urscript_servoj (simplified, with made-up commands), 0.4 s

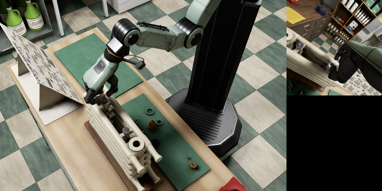R joints 28 32 94 -3 -89 4, 676 -303 260, 0 0 -100, 84 -54 0, 14, tips 22 33 129, 23 80 131, 8 52 89, -14 49 79. Torso joints 792. Base. Camera 1227 77 1126, -56 -23 -79, -38 93 0
servoj([0.4814, 0.5512, 1.6456, -0.0574, -1.5515, 0.0730])
rq_move(225)
set_thumb([0.022, 0.033, 0.129])
set_index([0.023, 0.080, 0.131])
set_middle([0.008, 0.052, 0.089])
set_ring([-0.014, 0.049, 0.079])
set_torso([0.792])
set_base([0.000, 0.000, 0.0000])

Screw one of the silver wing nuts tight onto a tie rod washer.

servoj([0.4816, 0.5714, 1.6598, -0.0572, -1.5870, 0.0704])
set_thumb([0.022, 0.032, 0.129])
set_index([0.023, 0.079, 0.131])
set_base([0.000, 0.000, -0.0002])
